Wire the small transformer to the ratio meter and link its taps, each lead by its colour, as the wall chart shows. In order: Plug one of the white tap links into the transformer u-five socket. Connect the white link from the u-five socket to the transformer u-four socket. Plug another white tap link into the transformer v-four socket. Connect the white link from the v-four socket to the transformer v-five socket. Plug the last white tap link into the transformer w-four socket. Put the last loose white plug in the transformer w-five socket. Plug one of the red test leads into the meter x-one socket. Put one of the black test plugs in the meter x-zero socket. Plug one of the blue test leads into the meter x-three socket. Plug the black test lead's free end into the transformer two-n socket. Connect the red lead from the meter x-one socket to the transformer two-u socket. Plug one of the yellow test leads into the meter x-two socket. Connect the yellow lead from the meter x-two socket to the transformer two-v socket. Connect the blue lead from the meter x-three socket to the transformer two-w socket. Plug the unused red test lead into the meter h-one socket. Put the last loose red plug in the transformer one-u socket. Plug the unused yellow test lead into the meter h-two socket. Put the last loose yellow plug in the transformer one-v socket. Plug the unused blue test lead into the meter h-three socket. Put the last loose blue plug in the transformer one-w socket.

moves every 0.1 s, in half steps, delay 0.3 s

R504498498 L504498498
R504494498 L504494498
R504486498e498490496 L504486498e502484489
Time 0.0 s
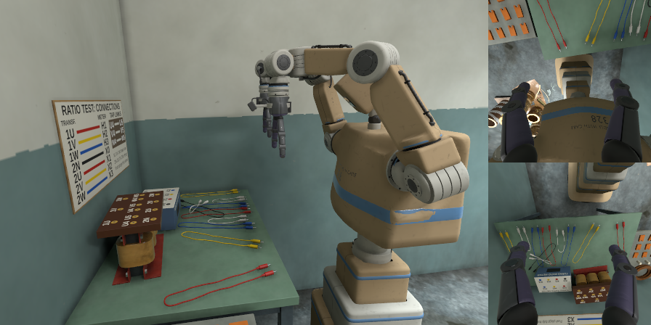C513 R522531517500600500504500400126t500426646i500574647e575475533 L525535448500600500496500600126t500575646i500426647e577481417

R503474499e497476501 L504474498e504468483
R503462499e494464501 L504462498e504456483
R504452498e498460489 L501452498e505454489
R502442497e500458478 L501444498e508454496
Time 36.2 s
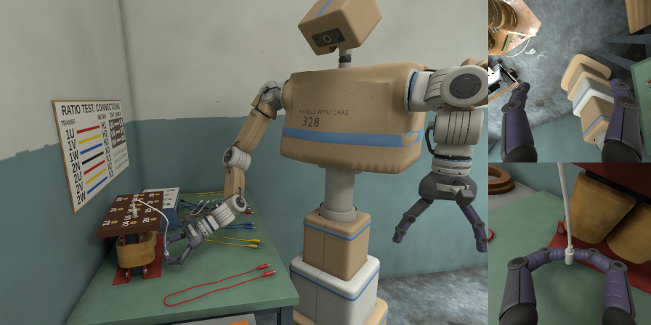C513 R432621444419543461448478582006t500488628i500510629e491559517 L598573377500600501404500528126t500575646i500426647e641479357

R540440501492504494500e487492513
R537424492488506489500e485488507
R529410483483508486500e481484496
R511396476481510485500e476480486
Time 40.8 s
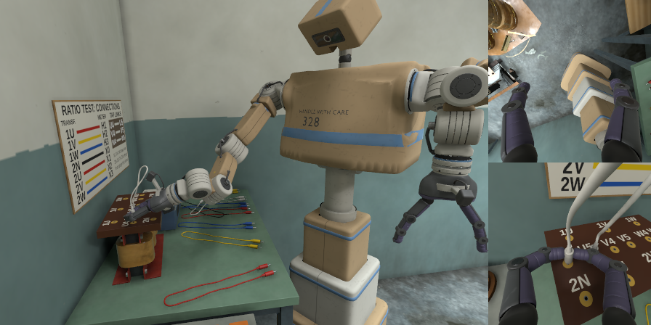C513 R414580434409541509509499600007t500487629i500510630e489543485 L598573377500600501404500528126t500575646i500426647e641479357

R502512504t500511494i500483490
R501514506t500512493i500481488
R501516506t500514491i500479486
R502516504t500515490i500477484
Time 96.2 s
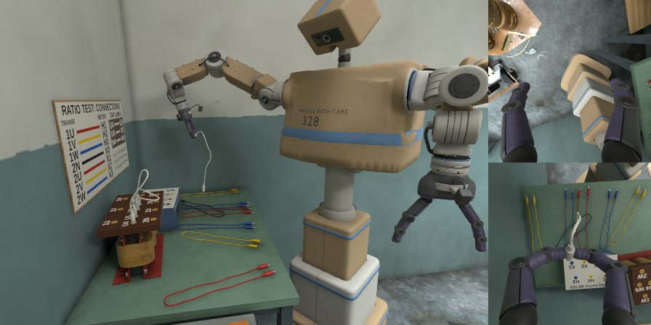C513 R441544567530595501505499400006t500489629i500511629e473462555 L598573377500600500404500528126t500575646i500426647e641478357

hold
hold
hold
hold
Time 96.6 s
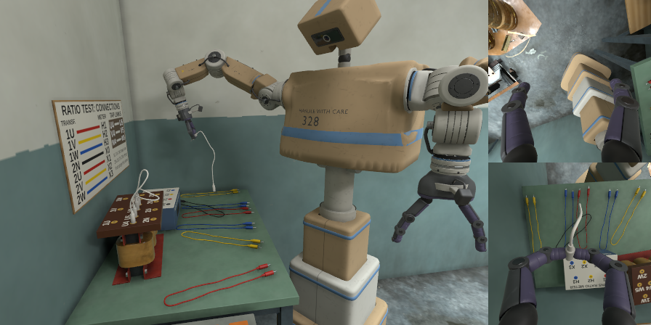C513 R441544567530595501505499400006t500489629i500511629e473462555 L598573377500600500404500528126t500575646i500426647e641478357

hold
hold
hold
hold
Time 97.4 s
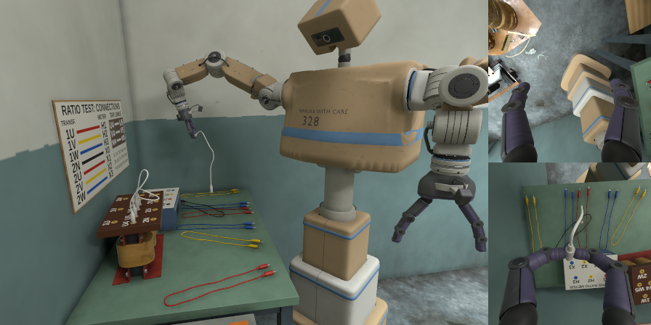C513 R441544567530595501505499400006t500489629i500511629e473462555 L598573377500600500404500528126t500575646i500426647e641478357

hold
hold
hold
hold
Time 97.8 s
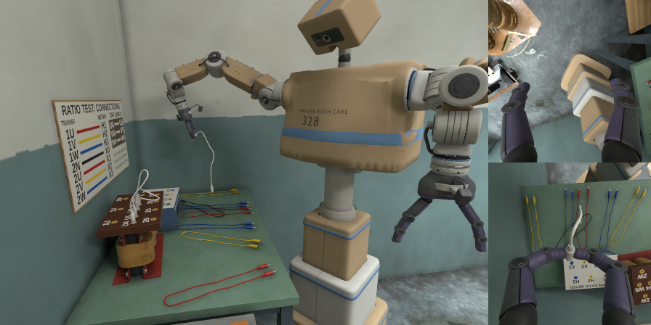C513 R441544567530595501505499400006t500489629i500511629e473462555 L598573377500600500404500528126t500575646i500426647e641478357

hold
hold
hold
hold
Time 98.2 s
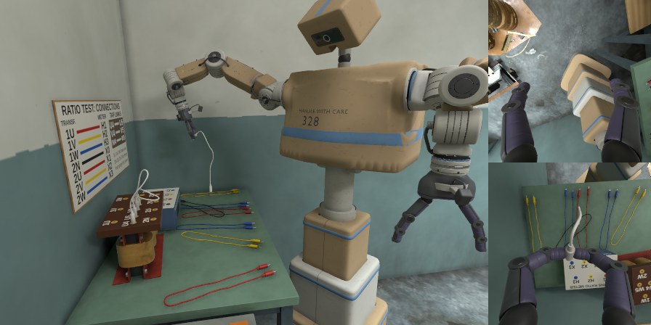C513 R441544567530595501505499400006t500489629i500511629e473462555 L598573377500600500404500528126t500575646i500426647e641478357

hold
hold
hold
hold
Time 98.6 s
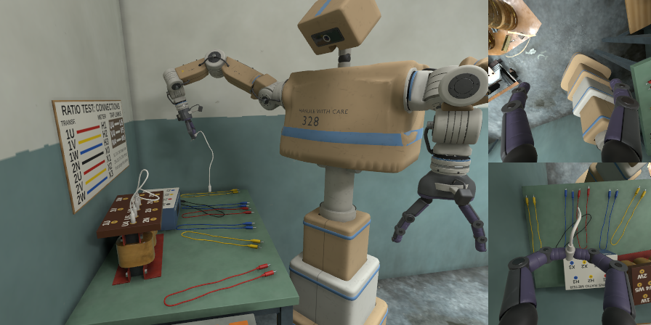C513 R441544567530595501505499400006t500489629i500511629e473462555 L598573377500600500404500528126t500575646i500426647e641478357

hold
hold
hold
hold
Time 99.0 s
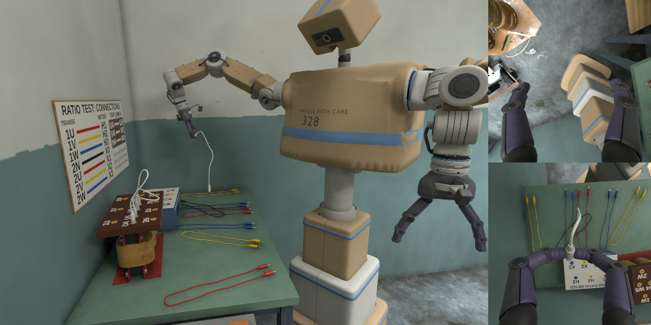C513 R441544567530595501505499400006t500489629i500511629e473462555 L598573377500600500404500528126t500575646i500426647e641478357

hold
hold
hold
hold
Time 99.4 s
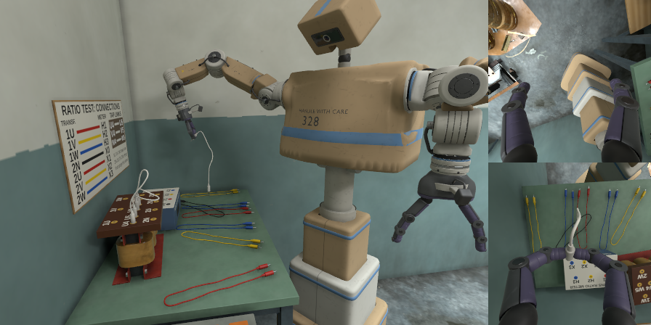C513 R441544567530595501505499400006t500489629i500511629e473462555 L598573377500600500404500528126t500575646i500426647e641478357

hold
hold
hold
hold
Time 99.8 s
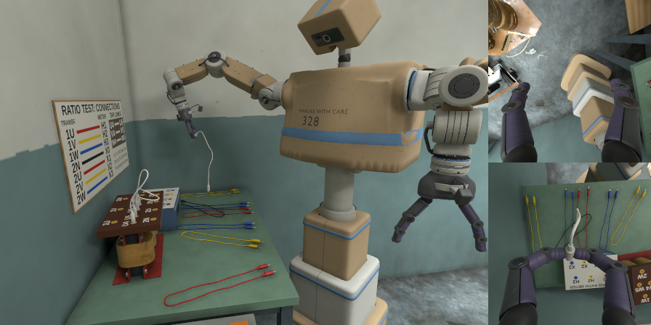C513 R441544567530595501505499400006t500489629i500511629e473462555 L598573377500600500404500528126t500575646i500426647e641478357

hold
R503500495495502504500
R502504487489506505500
R500510476479512505500e516504526
R499516466470518508500e524510543
R499520456464524509500e531526565
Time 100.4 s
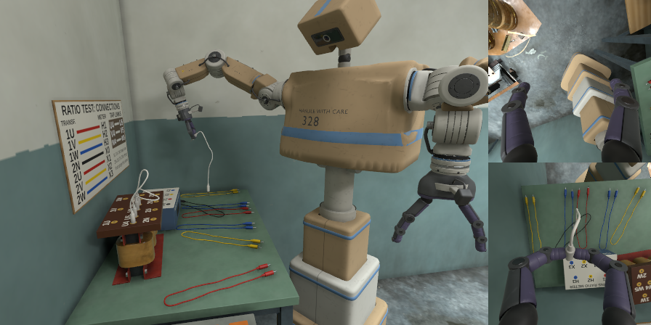C513 R441545567529596499504498400006t500489629i500511629e473462556 L598573377500600500404500528126t500575646i500426647e641478357

R499524446463530508500e533540571
R498524436463536501500e528554565
R500522432465540495500e522566556
R499520424469542488500
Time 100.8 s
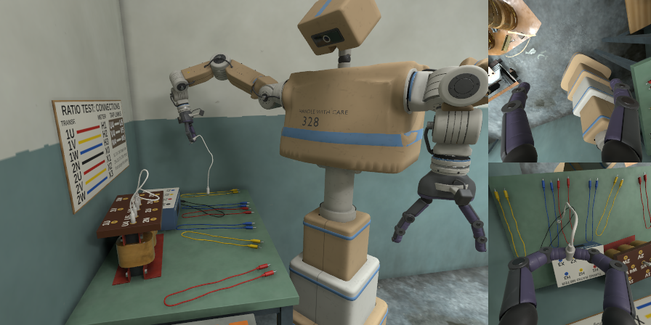C513 R440548559523595477492479403006t500489629i500511629e478465566 L598573377500600501404500528126t500575646i500426647e641478357

R498516421472540484500
R499514417474542477500
R498514414478542473500
R497512413480540469500
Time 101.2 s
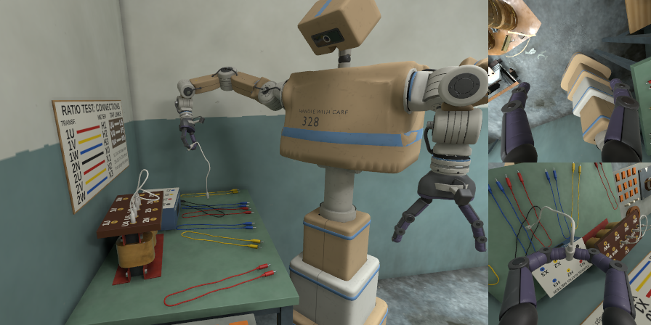C513 R439554544515585449465457417006t500489629i500511629e483477578 L598573378500600500404500528126t500575646i500426647e641479357

R495510412481538468500
R495510409485538465500
R495508409486538464500
R494508406487540462500
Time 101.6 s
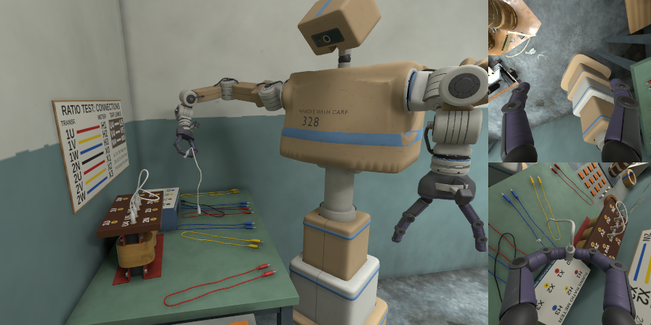C513 R437558522513571431431456442006t500489629i500511629e483491581 L598573377500600500404500528126t500575646i500426647e641479357

R496506407490538462500
R492504412493534464500
R487502416497532466500
R479502432498526474500
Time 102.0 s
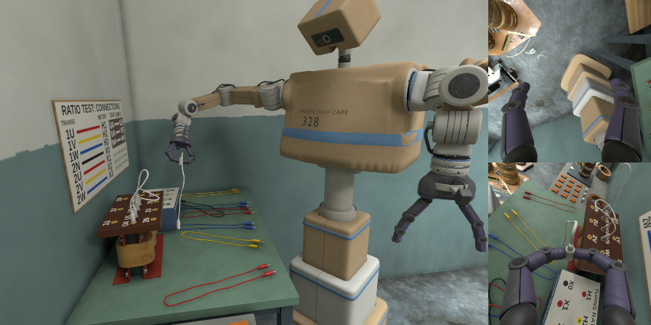C513 R436560502511562422409475467006t500489629i500511629e479496578 L598573377500600500404500528126t500575646i500426647e641479357

R468504451498520482500
R454504471500512490500
R445506484501506496500
R439506490
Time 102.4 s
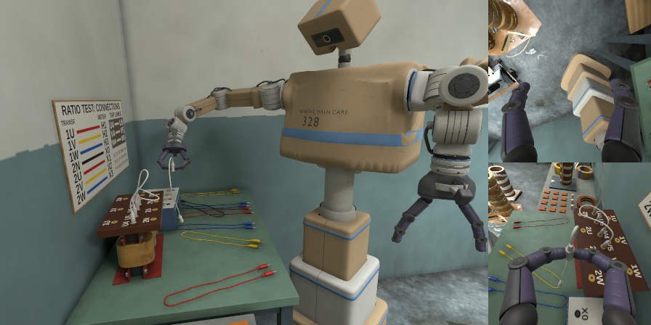C513 R432561486508558419401496487006t500489629i500511629e473499571 L598573377500600500404500528126t500575646i500426647e641479357

R437506493
R439506494
R442508492
R450512492
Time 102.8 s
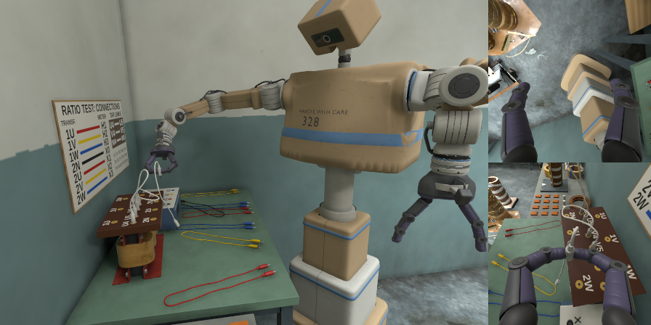C513 R419563482508557418400500491006t500489629i500511629e465503560 L598573377500600500404500528126t500575646i500426647e641479357

R461516493
R476524493
R488530492
R497530493
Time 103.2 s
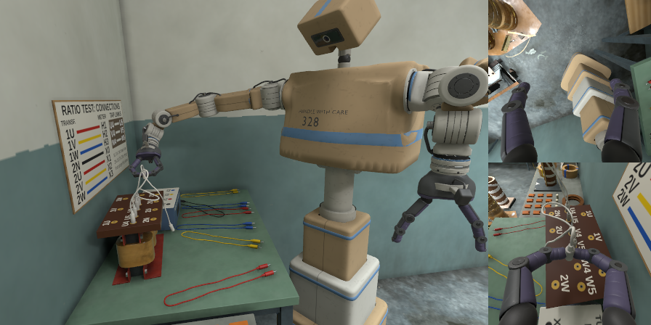C513 R408565481508557418400500491006t500489629i500511629e460505547 L598573377500600500404500528126t500575646i500426647e641479357

R502524494
R504516498
R504508498
hold
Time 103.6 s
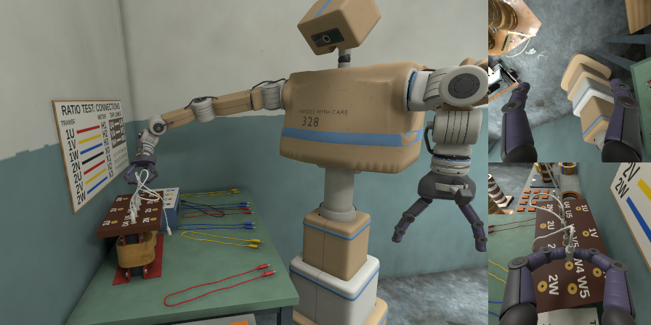C513 R404572479508557418400500491006t500489629i500511629e458509537 L598573377500600500404500528126t500575646i500426647e641479357

hold
hold
hold
hold
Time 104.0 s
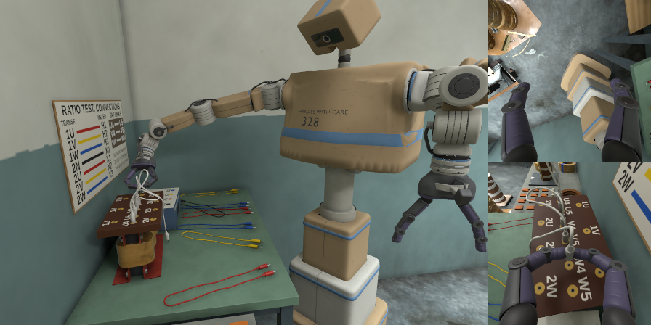C513 R404575478507557418400500491006t500489629i500511629e459511535 L598573377500600500404500528126t500575646i500426647e641479357

hold
R506494502
hold
hold
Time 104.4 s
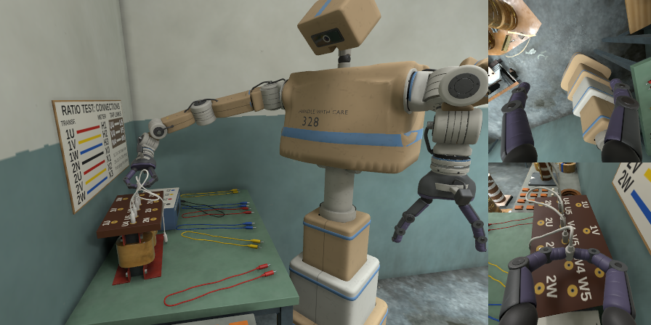C513 R404575478507557418400500491006t500489629i500511629e459511536 L598573377500600500404500528126t500575646i500426647e641479357

hold
hold
hold
hold
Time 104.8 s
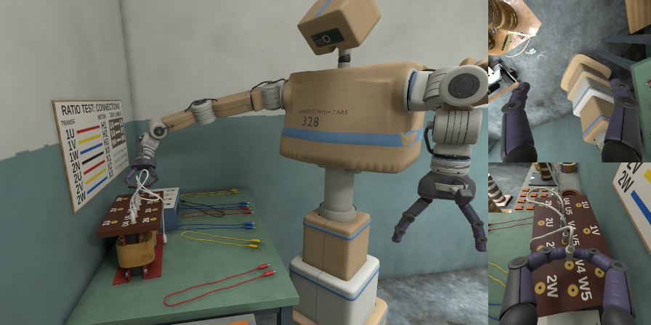C513 R404574478507557418400500491006t500489629i500511629e459511536 L598573377500600500404500528126t500575646i500426647e641479357

R504498501499500502500
R503502502496500502500
R504506505494500501500
R505506503494500501500
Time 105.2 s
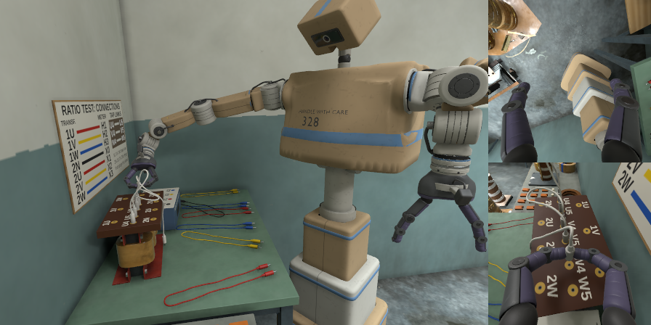C513 R404575478507557418400500491006t500489629i500511629e459511536 L598573377500600500404500528126t500575646i500426647e641479357

R505506503493500503500
R505506503493500503500
R502506504
R503506502
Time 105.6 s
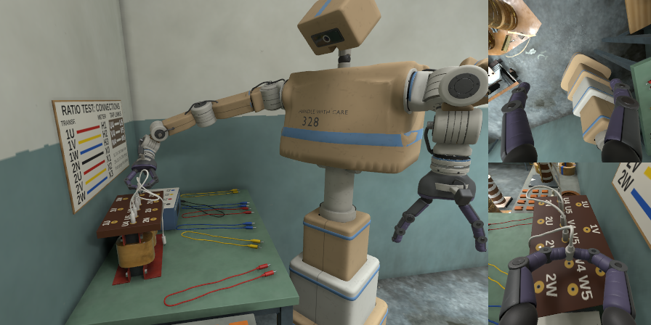C513 R404576479507554416400499491006t500489629i500511629e459514536 L598573377500600500404500528126t500575646i500426647e641479357

R504508501499500502500
R506508499
R504508501
R504508501
